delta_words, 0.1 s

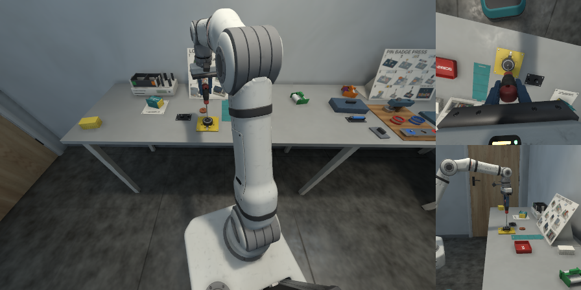R -58 358 635, -1 100 2, -96 0 -27, 31. Base. Camera 567, 0 76 65, 100 0 0

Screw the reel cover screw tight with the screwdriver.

R near 1 ccw 30 tipright 1 close 31 B500500500
